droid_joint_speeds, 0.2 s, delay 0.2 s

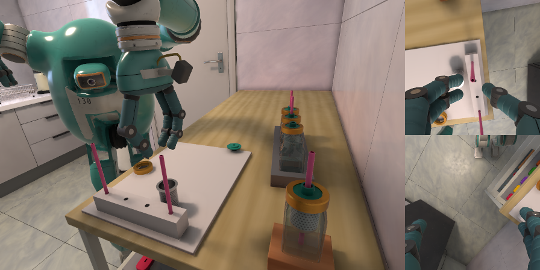R joints 132 75 -99 115 120 -84 -29, 395 -193 303, 0 0 -100, 0 100 0, 126, tips 0 -75 146, 12 74 147, -12 74 147. L joints 99 36 -64 44 -95 96 -23, 638 176 192, 1 0 -100, 62 -78 1, 25, tips 0 22 145, 12 -21 147, -12 -20 146. Torso joints 467. Base. Camera 981 178 337, -90 20 -38, 25 96 -8

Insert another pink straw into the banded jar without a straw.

[0.00, 0.00, 0.00, 0.00, 0.00, 0.00, 0.00, 0.00, 0.000, 0.000, 0.000, 0.000, 0.000, 0.000, 0.000, 0.000, 0.000, -0.09, -0.02, -0.03, 0.02, -0.02, -0.10, 0.01, 0.91, 0.000, -0.020, 0.000, 0.000, 0.019, 0.000, 0.000, 0.015, 0.000, 0.000, 0.000, 0.000, 0.00]
